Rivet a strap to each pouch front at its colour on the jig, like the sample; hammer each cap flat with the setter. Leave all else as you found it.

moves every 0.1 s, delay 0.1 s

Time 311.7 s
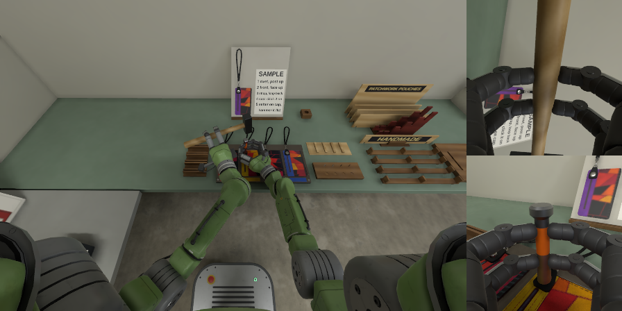C554 R514659380445497584584501555008t518487630i518510630m482510630r482487630e551628257 L481623369464501593476403492017t520518629i518485629m482484628r482515628e458639251 E500554

Ri501485490m501485490r501516491 L499524499497500506500t498482488i506530477m506527478r506470478
Ri501485490m501485490r501516491 L500420501510501474500i506530477m506530477r506472479
Ri501486491m501485491r501516492 L500482499502500494500i506529477m506532476r506474480
Ri501486491m501485491r501516492 L500580498490500524500i506529477m506531477r506473479
Ri501485490m501485490r501516491 L499524499498500506500i506530476m506527478r506470477
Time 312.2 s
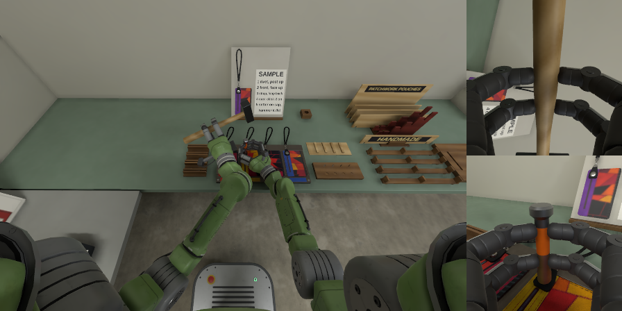C554 R514659380445497584584501555008t518487630i518510630m482511630r482487631e551628258 L482625369464501593479403493017t520518628i518485629m482487628r482518629e458640251 E500554

Ri501485490m501485490r501516491 L499420500510500474500i506529477m506529477r506472478
Ri501485490m501485490r501516491 L500481499502500494500i506529477m506531476r506474479
Ri501486491m501485491r501516492 L500579498490500524500i506529477m506530477r506473479
Ri501485490m501485490r501516491 L499524499497500506500i506530476m506527478r506469477
Ri501485490m501485490r501516491 L500420500510501474500i506529477m506529477r506472479
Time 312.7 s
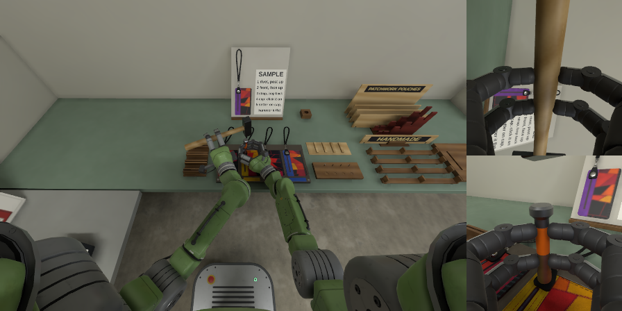C554 R514659380446497584584501555008t518487630i518510630m482511630r482488631e551628259 L481639369464502593493400499017t520518628i518485629m482485628r482516628e457641250 E500554

Ri501485491m501485491r501516492 L500482499502500494500i506529477m506531476r506474479
Ri501486491m501485491r501516492 L499580498490500524500i506529477m506530477r506473479
Ri501485490m501485490r501516491 L499524499498500506500i506530477m506527478r506470478
Ri501485490m501485490r501516491 L500420500510500474500i506530477m506530477r506472479
Ri501485490m501485490r501516492 L500481499502500494500i506529477m506531477r506474480
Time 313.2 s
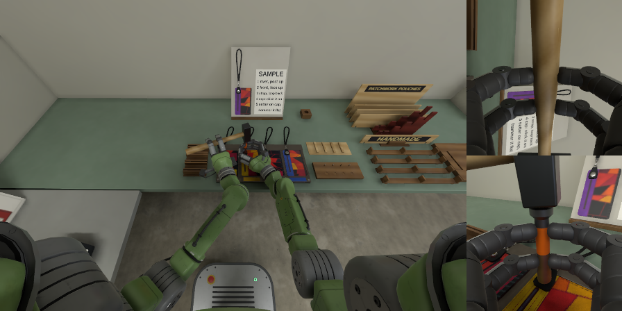C554 R514659380445497584584501555008t518487630i518510630m482511630r482487631e551628258 L481636369464501593489401497017t520518628i518485629m482483629r482514628e457641250 E500554

Ri501485491m501485491r501516492 L500580498490500524500i506529477m506530477r506473479
Ri501485490m501485490r501516491 L499525499497500506500i506530476m506527478r506469477
Ri501485490m501485490r501516491 L500420501510500474500i506530477m506530477r506472478
Ri501486490m501485490r501516492 L499481499502500493500i506529477m506531476r506474479
Ri501486490m501485491r501516492 L499580498490500524500i506530477m506531477r506473479
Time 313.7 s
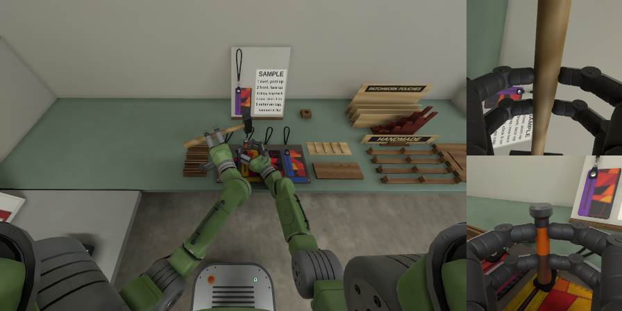C554 R514659380445497584584501555008t518487630i518510630m482510630r482487630e551628257 L482623369464501593476403492017t520518628i518485629m482484629r482515629e458639251 E500554

Ri501485490m501485490r501516491 L499525499497500506500i506530476m506527477r506470477
Ri501485490m501485490r501516491 L500420500510501474500i506530477m506529477r506472479
Ri501485491m501485491r501516492 L500481499502500494500i506529477m506531476r506474479
Ri501486490m501485491r501516492 L500582498490500525500i506529477m506530477r506473479
Ri501485490m501485490r501516491 L499539499496500511500i506530476m506527478r506470478
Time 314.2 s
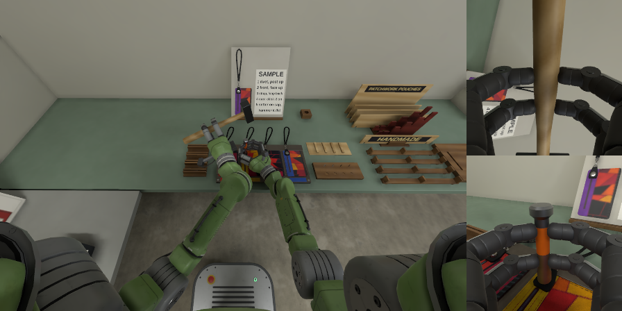C554 R514659380445497584584501555008t518487630i518510630m482511630r482487631e551628258 L481625369464501593479403493017t520517628i518485629m482487628r482518629e458640251 E500554

Ri501485490m501485490r501516491 L499430500509500477500i506530477m506529477r506472479
Ri501485490m501485490r501516492 L499405499511500469500i506529476m506530476r506473479
Ri501485490m501485491r501516492 L500428498509501476500i506529477m506530477r506473479
Ri501485491m501485491r501516492 L500465499504500488500i506530477m506530477r506472479
Ri501485490m501485490r501516492 L499487500502500495500i506530477m506530477r506472479
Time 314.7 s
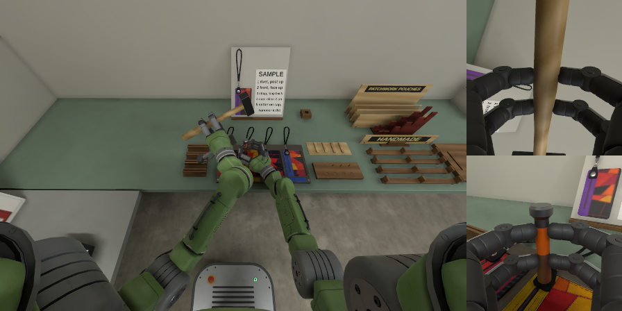C554 R514659380445497584584501555008t518487630i518510630m482511630r482487631e551628258 L481610369465501594462408487017t520518628i518485629m482484628r482515628e460638254 E500554

Ri501485490m501485490r501516492 Li506530477m506530477r507472479
Ri501485490m501485490r501516492 Li506530477m506530477r507472479
Ri501485490m501485490r501516491 L500501499500500500500i506530477m506530477r507472479
Ri501485490m501485490r501516492 L501510500499499503500i506530477m506530477r507472479
Ri501485490m501485490r501516492 L501529500497499509500i506530477m506530477r507472479
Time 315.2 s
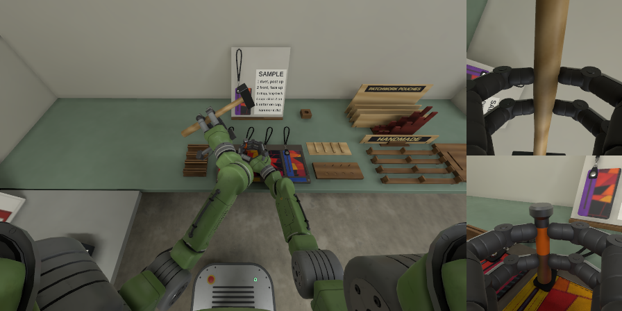C554 R514659380445497584584501555008t518487630i518510630m482511630r482487631e551628258 L481607369465501594460410486017t520518628i518485629m482484628r482515628e460637254 E500554

Ri501485490m501485490r501516492 L501584501490499526500i506530477m506530477r507472479
Ri501485490m501485490r501516491 L500617500486500536500i506530477m506530477r507472479
Ri501485490m501485490r501516491 L499525499497500507500i507530477m506529477r507472478
Ri501485490m501485490r501516492 L499419499510500474500i507530477m506529477r507472478
Ri501485490m501485491r501516492 L500479499502500493500i507529476m506531476r507474479
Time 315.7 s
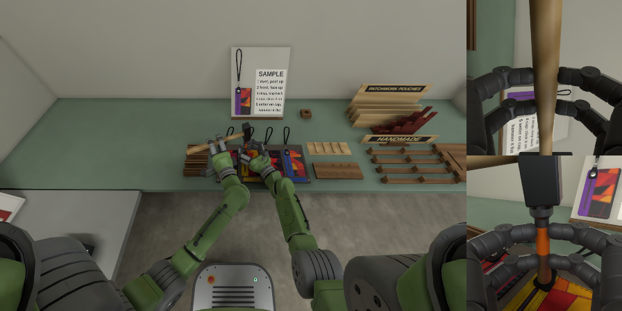C554 R514659380445497584584501555008t518487630i518510630m482510630r482487630e551628258 L482636369463500593491400497017t520518629i518485629m482483629r482514628e458641250 E500554

Ri501485490m501485491r501516492 L500578499490500523500i507529477m506530477r507473479
Ri501485490m501485490r501516491 L499524500497500505500i507530476m507527478r507469478
Ri501485490m501485490r501516491 L500419500511501474500i507530476m507529477r507472478
Ri501485490m501485491r501516492 L500481499502500494500i507529476m507531476r507474479
Ri501485490m501485491r501516492 L499579498490500524500i507529477m507530477r507473479
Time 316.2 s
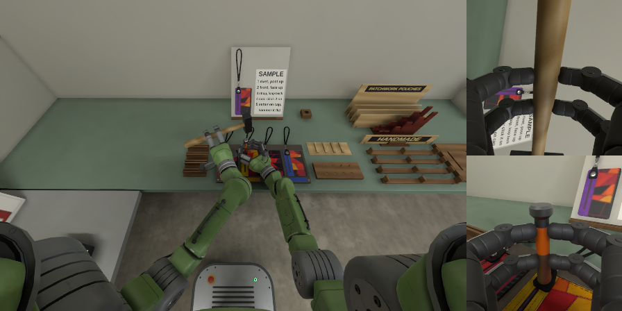C554 R514659380445497584584501555008t518487630i518510630m482510630r482487631e551628257 L482623369464500593477403491017t520518628i518485629m482484629r482515629e458639251 E500554

Ri501485490m501485490r501516492 L499523499498500505500i507530476m507527478r507470478
Ri501485490m501485490r501516492 L500420500510500474500i507529477m507529477r507472479
Ri501485490m501485491r501516492 L500481499502500494500i507529476m507531476r507474479
Ri501485490m501485491r501516492 L500580498490500524500i507530477m507530477r507473479
Ri501485490m501485490r501516491 L499524499497500506500i507530476m507527478r507470478
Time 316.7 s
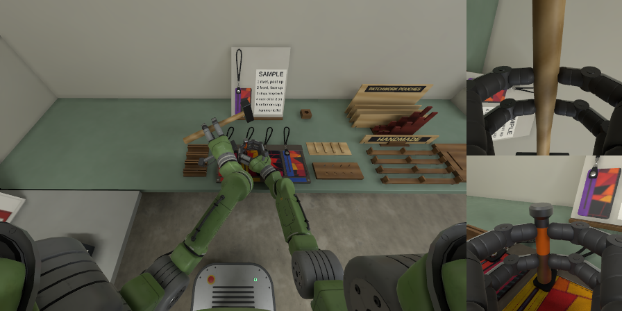C554 R514659380445497584584501555008t518487630i518510630m482511630r482487631e551628258 L482625370463500593480402492017t520517628i518485629m482487628r482518629e458640252 E500554

Ri501485490m501485490r501516492 L499421500510500474500i507529477m507530477r507472479
Ri501485490m501485491r501516492 L499482499502500494500i507529477m507531477r507474480
Ri501485490m501485491r501516492 L500580498490500524500i507529477m507530477r507473479
Ri501485490m501485490r501516491 L499524499497500506500i507530476m507527478r507470477
Ri501485490m501485490r501516491 L500421501510501474500i507529476m507530476r507472478
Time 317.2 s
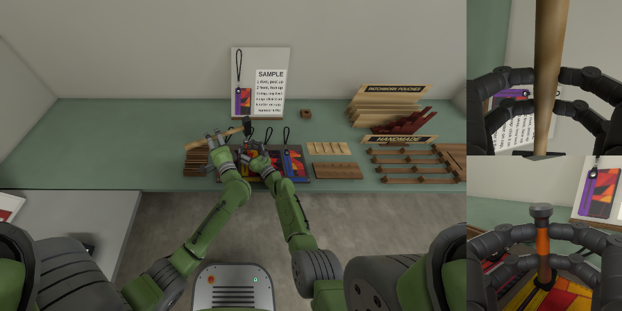C554 R514659380446497584584501555008t518487630i518510630m482511630r482488631e551628258 L481639369463501593494400499017t520518628i518485629m482485629r482516629e457641251 E500554

Ri501485490m501485491r501516492 L500481499502500494500i507529476m507531476r507474479
Ri501485490m501485491r501516492 L500579498491500524500i507530477m507530477r507473479
Ri501485490m501485490r502516492 L499525499498500506500i507530476m507527478r507470478
Ri501485490m501485490r502516492 L499420500510500474500i507529477m507529477r507472479
Ri501485490m501485491r502516492 L500481499501500494500i507529476m507531476r507474479
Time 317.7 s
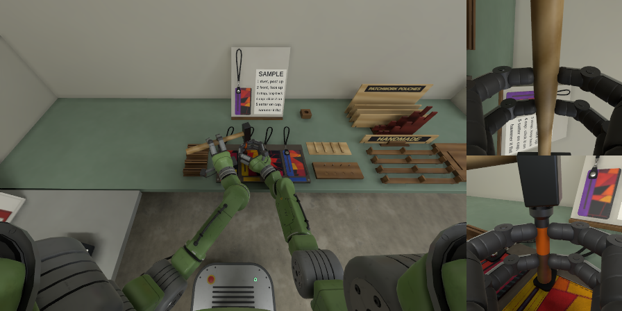C554 R514659380445497584584501555008t518487630i518510630m482510630r482487631e551628258 L482635369463500593490401496017t520518628i518485629m482483629r482514628e458641250 E500554

Ri501485490m501485491r502516492 L500579498490500524500i507529477m507530477r507473479
Ri501485490m501485490r502516491 L499524499497500506500i507530476m507527478r507470478
Ri501485490m501485490r502516491 L500421500510501474500i507529476m507530477r507472478
Ri501485490m501485491r502516492 L500482499502500493500i507529477m507531477r507474480
Ri501485490m501485491r502516492 L499581498490500524500i507530477m507530477r507473479
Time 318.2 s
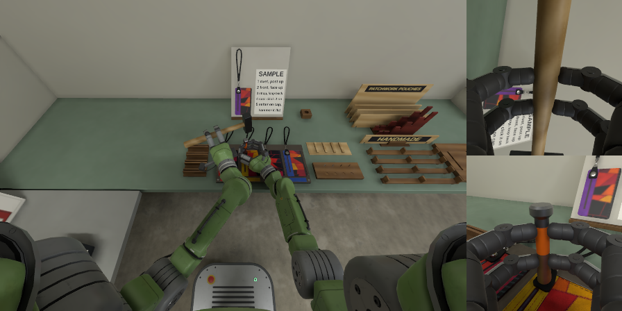C554 R514659380445497584584501555008t518487630i518510630m482510630r482487631e551628257 L482622369464500593477403491017t520518628i518485629m482484628r482515628e459639251 E500554

Ri501485490m501485490r502516492 L499524499497500506500i507530476m507527478r507470478
Ri501485490m501485490r502516491 L500421500510500475500i507530477m507530477r507472479
Ri501485490m501485491r502516492 L500482499502500494500i507529476m507531476r507474479
Ri501485490m501485491r502516492 L499580498490500524500i507530477m507530477r507473479
Ri501485490m501485490r502516492 L499524499498500506500i507530476m507527478r507470477
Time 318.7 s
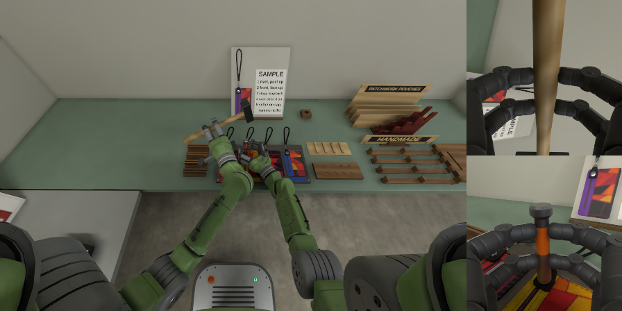C554 R514659380446497584584501555008t518487630i518510630m482511630r482488631e551628258 L482625370463501593480402493017t520517628i518485629m482487628r482517629e458640252 E500554

Ri501485490m501485490r502516492 L500421501510501474500i507529476m507530477r507472478
Ri501485490m501485491r502516492 L500482499502500494500i507529476m507531476r507474479
Ri501485490m501485491r502516492 L499579498490500524500i507529477m507530477r507473479
Ri501485490m501485490r502516491 L499525499497500506500i507530476m507527478r507470477
Ri501485490m501485490r502516491 L500421500510500474500i507529476m507529477r507472478
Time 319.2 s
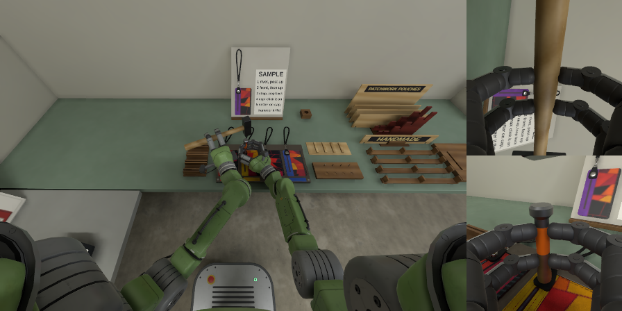C554 R514659380446497584584501555008t518487630i518510630m482511630r482488631e551628258 L481639369463501593494400499017t520518628i518485629m482485628r482516628e457641251 E500554

Ri501485490m501485491r502516492 L500482499502500494500i507529477m507531477r507474480
Ri501485490m501485491r502516492 L500579498490500524500i507530477m507530477r507473479
Ri501485490m501485490r502516492 L499525499497500506500i507530476m507527478r507470478
Ri501485490m501485490r502516492 L500421500510501474500i507530476m507529477r507472478
Ri501485490m501485491r502516492 L499482499502500494500i507529476m507531476r507474479
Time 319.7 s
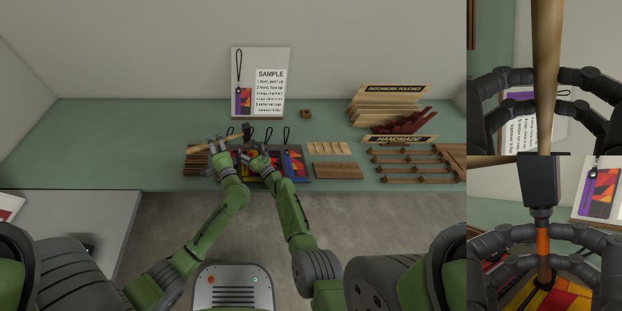C554 R514659380445497584584501555008t518487630i518510630m482510630r482487631e551628258 L482635369463501593490401497017t520518628i518485629m482483629r482514628e458641250 E500554

Ri501485490m501485491r502516492 L499581498490500525500i507530477m507530477r507473479
Ri501485490m501485490r502516491 L499538499496500510500i507530476m507527478r507470478
Ri502485490m502485490r502516491 L500430500509500477500i507530477m507529478r507472479
Ri502485490m502485491r502516492 L499405499511500469500t498481487i507529476m507530477r507473479
Ri502485490m502485491r502516492 L500428498508500476500i507529476m507530477r507473479
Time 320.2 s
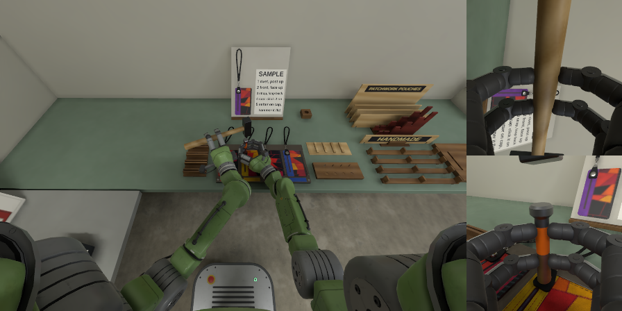C554 R514659380445497584584501555008t518487630i518510630m482510630r482487631e551628257 L482626369463500593480402492017t520518628i518485629m482484629r482515628e458640251 E500554

Ri502485490m502485491r502516492 L500464499504500487500i507530476m507530477r507472478
Ri502485490m502485490r502516492 Lt498481488i507529477m507530477r507473479
Ri502485490m502485490r502516492 L499499500501500499500i507529477m507530477r507472479
Ri502485490m502485491r502516492 Li507530476m507530477r507472478
Ri502485490m502485491r502516492 Lt498481487i507530476m507530477r507472478
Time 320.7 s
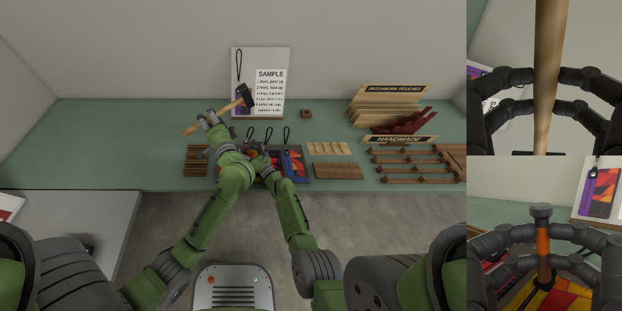C554 R514659380445497584584501555008t518487630i518510630m482510630r482487631e551628258 L482607369464501593460410486017t520518628i518485629m482484628r482515628e461637255 E500554

Ri502485490m502485491r502516492 L500505499500500501500i507530476m507530477r507472478
Ri502485490m502485490r502516492 L500516500499500504500i507530476m507530477r507472478
Ri502485490m502485490r502516492 L500556501495500516500t498481488i507529477m507530478r507472479
Ri502485490m502485491r502516492 L500616501487500536500i507529476m507530477r507473478
Ri502485490m502485490r502516491 L500582499490500525500i507530476m507529477r507472478
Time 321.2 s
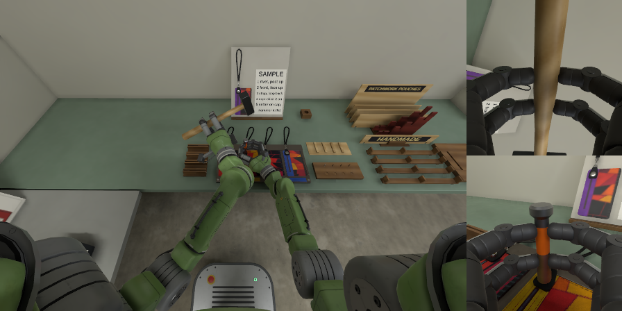C554 R514659380445497584584501555008t518487630i518510630m482510630r482487631e551628258 L482618370464500593471405489017t520518628i518485629m482485628r482516629e459639253 E500554

Ri502485490m502485490r502516492 L500454499506500484500t498481487i507530476m507529477r507472478
Ri502485490m502485490r502516492 L500436499507500479500i507530476m507529477r507472478
Ri502485490m502485491r502516492 L500540499495501513500i507530476m507531477r507474479
Ri502485490m502485490r502516491 L499566499492500519500t498482488i507530476m507528478r507470478
Ri502485490m502485490r502516491 L499454500506500484500i507530476m507528477r507471478
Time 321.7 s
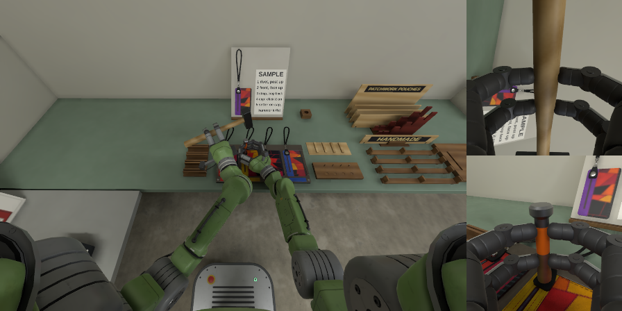C554 R514659380446497584584501555008t518487630i518510630m482511630r482488631e551628259 L482634370464500593488401495017t520518628i518485629m482486628r482516628e458641251 E500554

Ri502485490m502485490r502516492 L500437500507500479500i500529478m500529479r500473480
Ri502485490m502485491r502516492 L500542498494500513500
Ri502485490m502485491r502516492 L499567498492500520500
Ri502485490m502485490r502516492 L499456500506500485500
Ri502485490m502485490r502516491 L500438500507500480500
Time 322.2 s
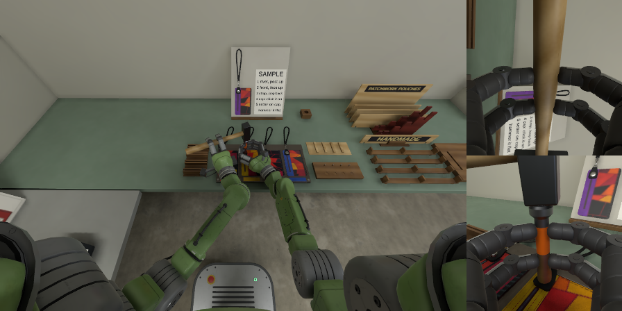C554 R514659380445497584584501555008t518487630i518510630m482511630r482487631e551628258 L482639369464500593494400497017t520518628i518485629m482485629r482515629e457641250 E500554

Ri502485490m502485491r502516492 L501543498495501513500
Ri502485490m502485490r502516491 L500568498492500519500m500527479r500470478
Ri502485490m502485490r502516492 L499455500506500485500
Ri502485490m502485490r502516492 L499438500507500480500
Ri502486490m502485491r502516492 L500544498495500514500m500531477r500474480
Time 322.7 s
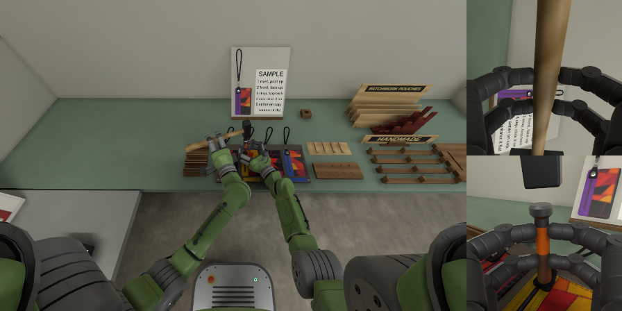C554 R514659380445497584584501555008t518487630i518510630m482510630r482487631e551628257 L482628369463500593482402493017t520518628i518485629m482483629r482514629e458640251 E500554

Ri502485490m502485491r502516492 L499569498492500520500m500527479r500470478
Ri502485490m502485490r502516491 L499457500506501485500
Ri502485490m502485490r502516491 L500439500507500480500
Ri502486490m502485491r502516492 L500545499494500514500m500531477r500474480
Ri502485490m502485491r502516492 L500569499491500520500t498482489m500528479r500470478
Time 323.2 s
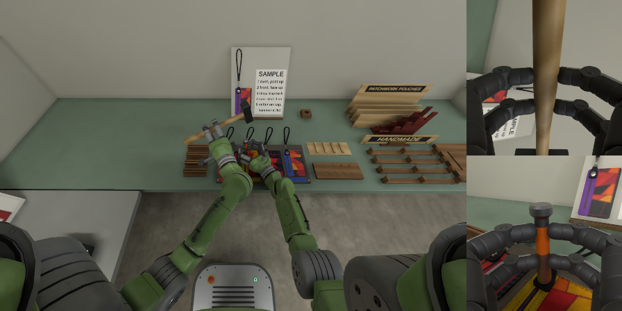C554 R514659380445498584584501555008t518487630i518510630m482510630r482487631e551628258 L482621369464499593475404490017t520517628i518485629m482486629r482517629e459639252 E500554

Ri502485490m502485490r502516492 L499457499506500485500
Ri502485490m502485490r502516492 L500439499507500480500
Ri502486490m502485491r502516492 L500545498494500514500t498481487m500531477r500474479
Ri502486490m502485490r502516491 L499569499492500520500t498482488m500528478r500470477
Ri502485490m502485490r502516491 L499457500506501485500
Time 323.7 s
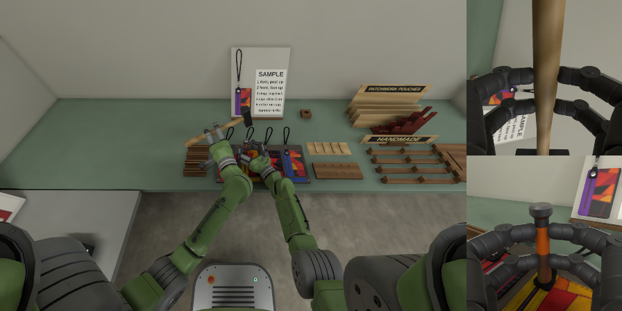C554 R514659380446497584584501555008t518487630i518510630m482511630r482488631e551628258 L482633370463501593488401496017t520517629i518485629m482485630r482516629e458640252 E500554

Ri502485490m502485490r502516491 L500439500507500480500r500473479
Ri502486490m502485491r502516492 L500544498495500513500
Ri502485490m502485491r502516492 L499569498492500520500r500470478
Ri502485490m502485490r502516492 L499458500505500486500
Ri502486490m502485490r502516491 L500439500507500480500
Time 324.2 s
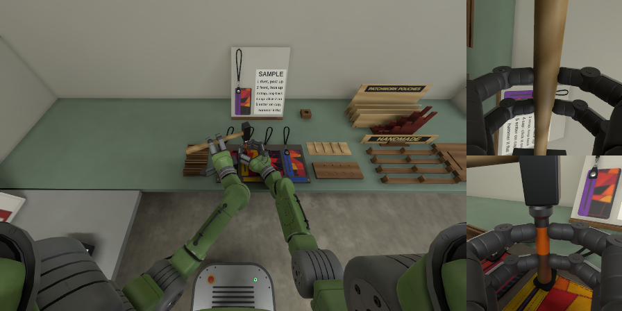C554 R514659380445497584584501555008t518487630i518510630m482511630r482487631e551628258 L482639369464499593493400497017t520518629i518485629m482484629r482515629e457641250 E500554

Ri502486490m502485491r502516492 L500545498494500513500m500531477r500474479
Ri502486490m502485490r502516491 L499570498491500520500m500528478r500471477
Ri502485490m502485490r502516492 L499458500506501486500
Ri502486490m502485490r502516492 L500439500507501480500r500473479
Ri502486490m502485491r502516492 L500543498495500513500
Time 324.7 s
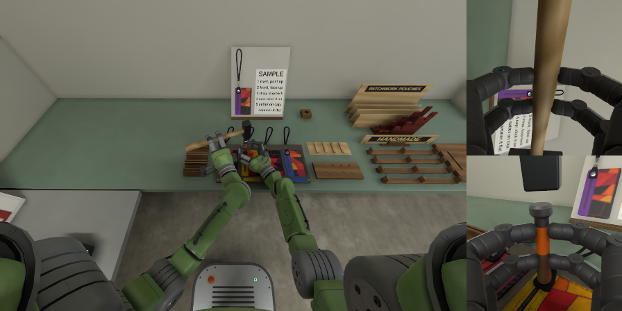C554 R514659380445497584584501555008t518487630i518510630m482510630r482487630e551628257 L482628369464500593482402493017t519518629i518485629m482483630r482514629e458640251 E500554

Ri502486491m502485491r502516492 L499569498492500520500m500527479r500470478
Ri502486490m502485490r502516491 L499457500505500486500
Ri502486490m502485490r502516491 L499439499507500480500m500530478r500473479
Ri502486490m502485491r502516492 L500544498495500513500
Ri502486490m502485490r502516492 L500570498491500519500r500471477
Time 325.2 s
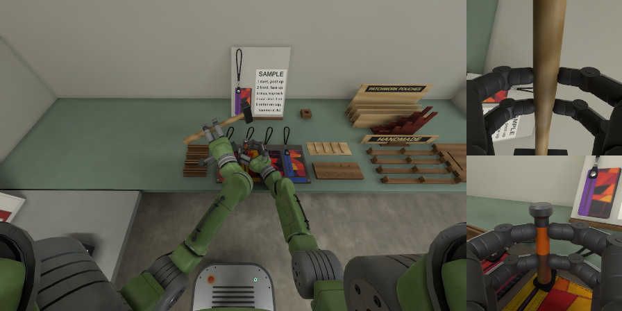C554 R514659380445498584584501555008t518487630i518510630m482510630r482487631e551628258 L482621369464499593476404490016t520517628i518484629m482486629r482517630e459639252 E500554

Ri502486490m502485490r502516492 L499457500505500485500
Ri502486490m502485490r502516491 L500439500507500480500r500473479
Ri502486490m502485491r502516492 L500544498495500514500
Ri502486491m502485491r502516492 L499577498491500522500r500470478
Ri502486490m502485490r502516491 L499478499503501492500
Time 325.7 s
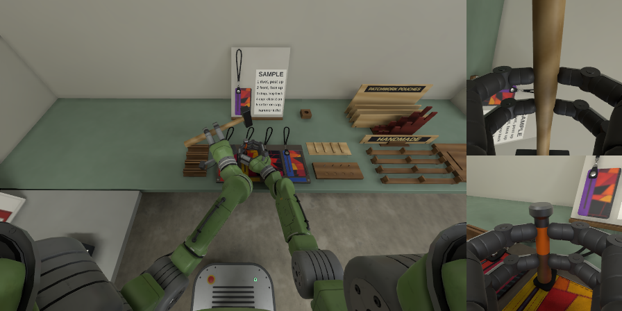C554 R514659380446497584584501555008t518487630i518510630m482511630r482487631e551628258 L482633370463500593487401495017t520517629i518485629m482485629r482516629e458641252 E500554

Ri502486490m502485490r502516492 L500411500510501471500
Ri502486490m502485490r502516492 L500411499511500471500m500531477r500474480
Ri502486490m502485490r502516492 L499448498507500482500
Ri502486490m502485490r502516492 L500477499503500492500
Ri502486490m502485490r502516492
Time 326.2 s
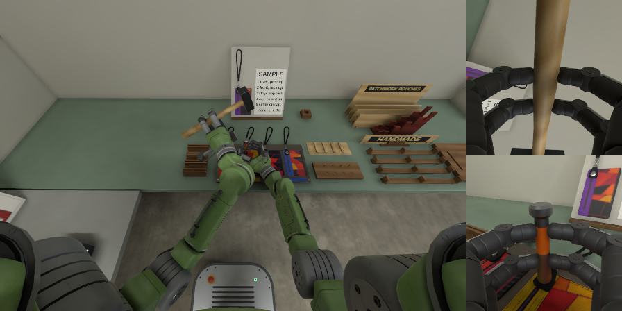C554 R514659380445497584584501555008t518487630i518510630m482510630r482487631e551628258 L482608369464500593460409485017t520518629i518485629m482484629r482515629e461638255 E500554

Ri502486490m502485490r502516492
Ri502486490m502485490r502516492
Ri502486490m502485490r502516492
Ri502486490m502485490r502516492 L499501499
Ri502486490m502485490r502516492 L499510499500500503500
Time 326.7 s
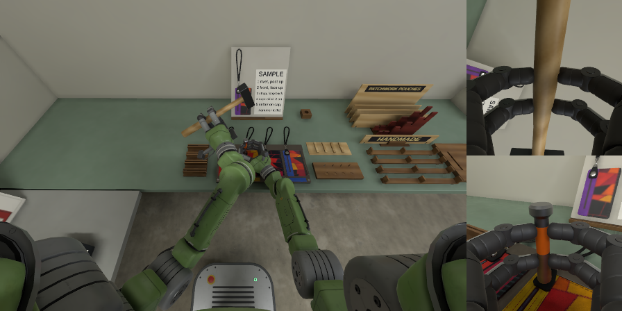C554 R514659380445497584584501555008t518487630i518510630m482510630r482487631e551628258 L482607369464501593459410485017t520518629i518485629m482484629r482515629e461637255 E500554

Ri502486490m502485490r502516492 L500530499498500510500
Ri502486490m502485490r502516492 L501586500490499527500
Ri502486490m502485490r502516492 L500617500486500536500
Ri502486490m502485490r502515492 L499524499498500506500r500473478
Ri502486490m502485490r502515492 L500419499510500473500
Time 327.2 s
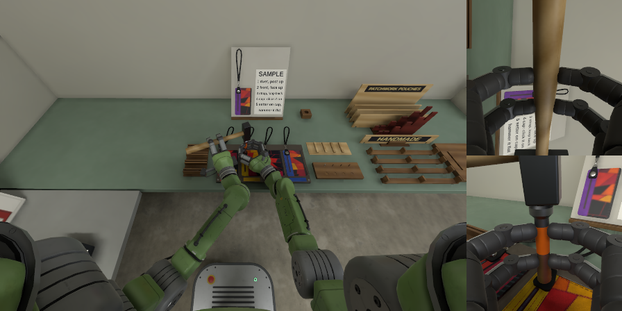C554 R514659380445497584584501555008t518487630i518510630m482510630r482487631e551628258 L482636369464499593491401495017t520518629i518485629m482483630r482514629e458641250 E500554

Ri502486490m502485490r502515492 L500479499502500493500
Ri502486490m502485490r502515492 L500578498490500524500
Ri502486490m502485490r502515492 L499523499497500506500i500530477m500527480r500470478
Ri502486490m502485490r502515492 L500419500510501474500
Ri502486490m502485490r502515492 L500481499502500493500t499481487m500531478r500474480
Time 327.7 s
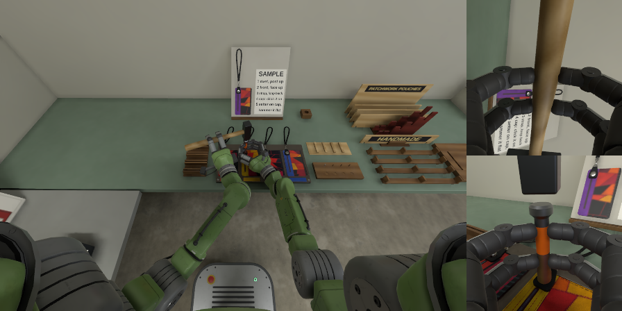C554 R514659380445497584584501555008t518487630i518510630m482510630r482487630e551628258 L482630369464499593484402493017t519518629i518485629m482484629r482515629e458641250 E500554

Ri502486490m502485490r502515492 L499579498490500524500
Ri502486490m502485490r502515492 L499523499497500506500t499482488m500527479r500470478
Ri502485490m502485490r502515492 L500420500510500474500
Ri502486490m502485490r502515492 L500481499502500494500m500531477r500474480
Ri502486490m502485490r502515492 L500579498490500524500
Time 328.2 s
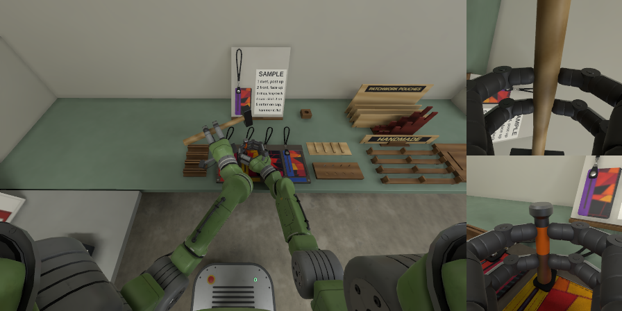C554 R514659380445498584584501555008t518487630i518510630m482510630r482487630e551628258 L482620369464498593475404489017t519517628i518485629m482486629r482516629e459640251 E500554

Ri502486490m502485490r502515492 L499524499498500506500m500527480r500470478
Ri502485490m502485490r502515492 L499421500510501474500
Ri502486490m502485490r502515492 L499481499502500494500m500531478r500474480
Rt500508495i502486490m502485491r502515492 L500579498490500524500
Ri502486490m502485490r502515492 L500524499497500506500m500527479r500470477
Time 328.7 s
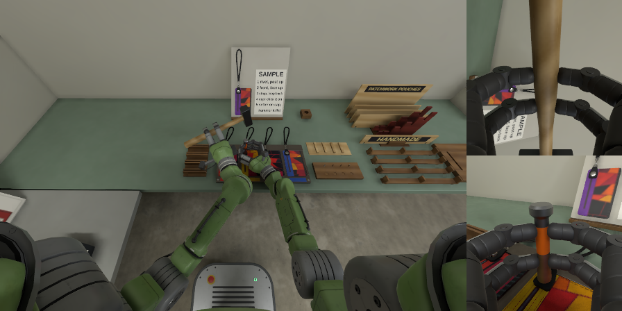C554 R514659380446497584584501555008t518487630i518510630m482511630r482487631e551628258 L482633369463500593487401495017t519518629i518485629m482485630r482515629e458640252 E500554

Ri502486490m502485490r502516492 L500421500510500474500
Ri502486491m502485491r502515493 L500481499502500494500m500531477r500474479
Ri502486491m502485491r502515493 L499579498491500524500
Ri502485491m502485491r502516492 L498524499498500506500m500527480r500470478
Ri502485491m502485490r502516492 L500421500510500474500m500529479r500472479
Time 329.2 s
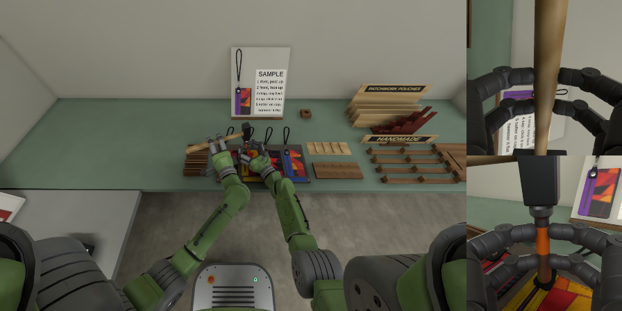C554 R514659380445497584584501555008t519487630i518510630m482511630r482487631e551628258 L482641369463499593495400497017t519517628i518484629m482486629r482517629e457641251 E500554

Ri502485490m502485490r502515492 L500481499502500494500
Ri502485490m502485490r502515492 L500579498490500524500
Ri502485490m502485490r502515492 L499525499497500506500r500470477
Ri502485490m502485490r502516491 L500420500510501474500
Ri502485490m502485490r502515492 L500480499502500494500m500531477r500474480
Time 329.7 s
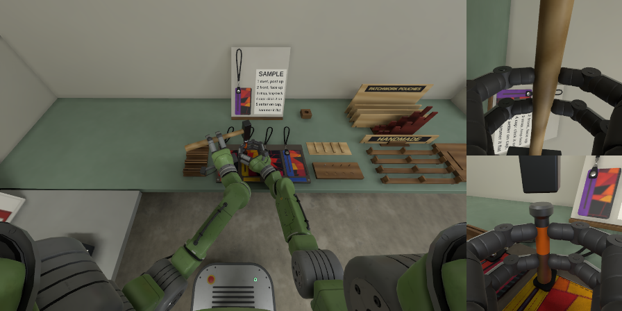C554 R514659380445497584584501555008t519487630i518510630m482510630r482487630e551628257 L482623369464499593477403490017t519518629i518485629m482484630r482515629e459640251 E500554

Ri502485490m502485490r502515492 L499579497490500524500
Ri502485490m502485490r502515492 L499524499497500506500m500527479r500470477
Ri502485490m502485490r502515492 L500421500510500474500m500529478r500472478
Ri502485490m502485490r502515492 L500481499502500494500r500474479
Ri502485490m502485490r502515492 L500579498491500524500
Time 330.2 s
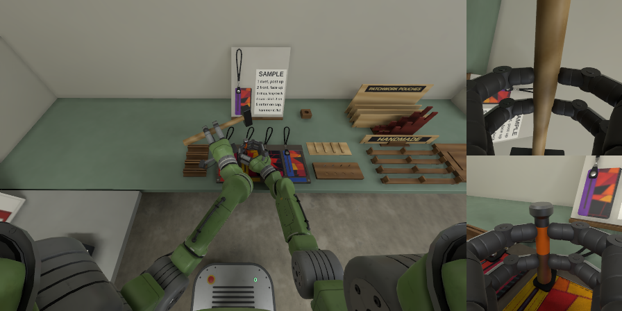C554 R514659380445498584584501555008t519487630i518510630m482511630r482487630e551628258 L482620369463499593475404489017t519517629i518485629m482486629r482516629e459640251 E500554

Ri502485490m502485490r502515492 L499523499498500506500m500527479r500470477
Ri502485490m502485490r502515492 L499420500510501474500r500472479
Ri502485490m502485490r502515492 L499482499502500494500
Ri502485491m502485491r502515493 L500580498490500524500
Ri502485490m502485490r502515492 L500524499497500506500r500470477
